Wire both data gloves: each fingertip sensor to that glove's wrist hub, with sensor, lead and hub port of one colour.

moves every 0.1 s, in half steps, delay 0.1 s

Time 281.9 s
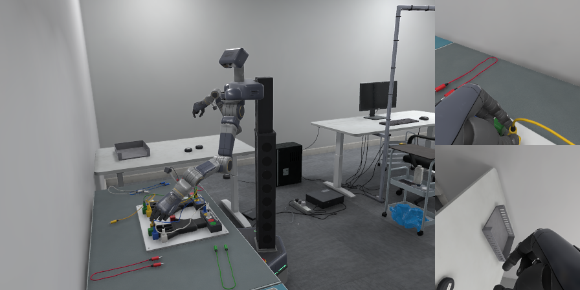C514 R455591838480577561405500469011t516528625i515565626m506543574r490541566l479539560e522617827 L424652556443580520535502594000t515463624i516442626m506455563r490457556l478458551e498623638

L501496501500500500500t502477491i504523491
Lt503475490i503525489
Lt504478491i500523490
Lt505485495i503516494m500499499r500500499
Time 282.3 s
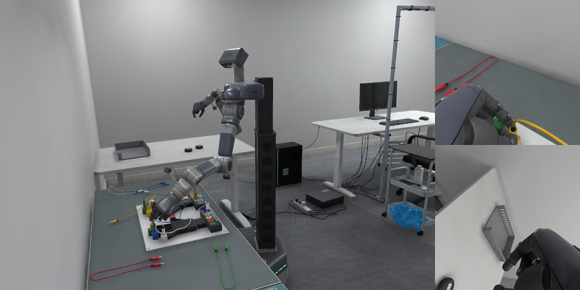C514 R455591838480577561405500469011t516528625i515565626m506543574r490541566l479539560e522617827 L424652556443580520535502594000t513462624i516442626m506455563r490457556l478458551e498623638

L503498500t505488496i502512495
Li502512496
Li502513496
Lt501494498i501507498
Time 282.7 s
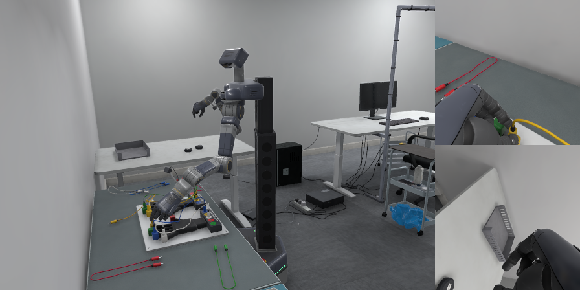C514 R455591838480577561405500469011t516528625i515565626m506543574r490541566l479539560e522617827 L424652556443580520535502594000t514462624i516441626m507454562r490457556l478458551e498623638

Lt499500500i500501500
L500498500t499501500i500499500
Lt500502500i500497500
L500494500499500496500t500503499i500496499
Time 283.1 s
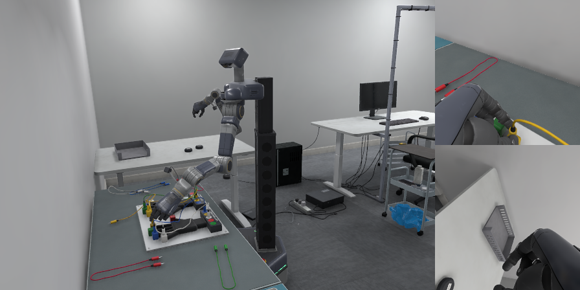C514 R455591838480577561405500469011t516528625i515565626m506543574r490541566l479539560e522617827 L424652555443580520535502594002t513464625i516440627m507454562r490457556l478458551e498623638

L496488501498500489500t501504499m500501503r500501502l500501501
L494484503498500486500t501503500r500502506l501503503
L496486501496500487500i499500500m500501505r500501504l500502504
L499490501498500491500m500503505r500503504l501502504
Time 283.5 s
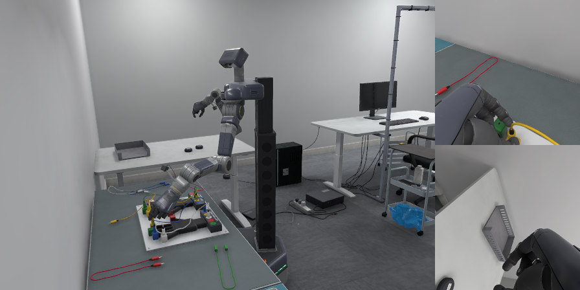C514 R455591838480577561405500469011t516528625i515565626m506543574r490541566l479539560e522617827 L423650556448583519535500594007t514468624i516437626m507455564r490458558l478459552e497622637

L501496501t501500500m500501507r500501505l501500505
L503500500i500501500l501500504
Lm500499504r500499503
Lr500500502l500500502
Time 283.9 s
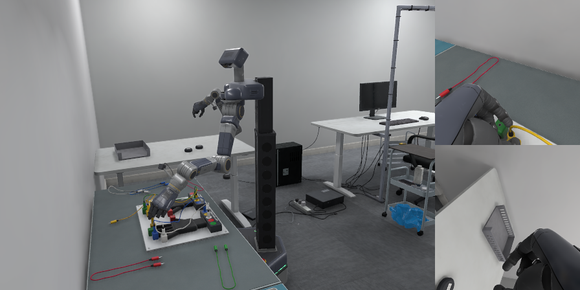C514 R455591838480577561405500469011t516528625i515565626m506543574r490541566l479539560e522617827 L423649556452586518535500594006t515468624i515437626m507457571r490460564l479461558e496622636

Lm500500502
hold
hold
hold
L501500501
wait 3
L503498500
L504498499
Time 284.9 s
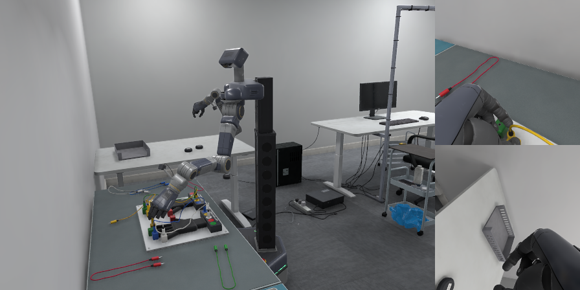C514 R455591838480577561405500469011t516528625i515565626m506543574r490541566l479539560e522617827 L423649556452586518535500594006t515468624i515437626m507457574r490460566l479461560e497622637

hold
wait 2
L501498501t500496500i501506500
hold
Lt500496500i501507499
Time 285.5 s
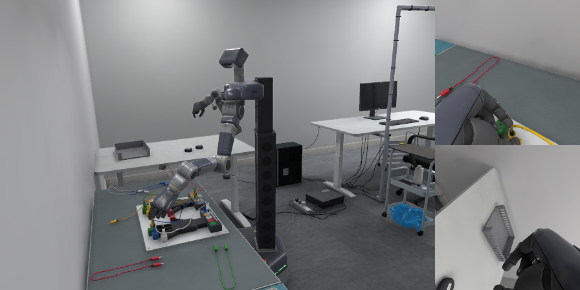C514 R455591838480577561405500469011t516528625i515565626m506543574r490541566l479539560e522617827 L423649555452586518535500594005t515468624i515439626m507457574r490460566l479461560e497622637

L501496501t500496500i501507499
Lt500500499i500502500
Lt501494498i501506498m500500499r500500499l500500499
Lt501492497i501507497m500500497r500500497l500500497
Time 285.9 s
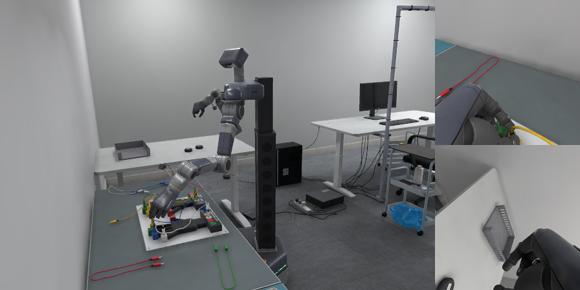C514 R455591838480577561405500469011t516528625i515565626m506543574r490541566l479539560e522617827 L423649556452586518535500594000t515465625i516445626m507457574r490460566l479461560e497622637

Lt501490498i501509497l501500497
Lt501490497m500500497r500500497
Lt501491498i502509497m500500497r500500497l501499498
L503502500i502510496m500500497l501500498
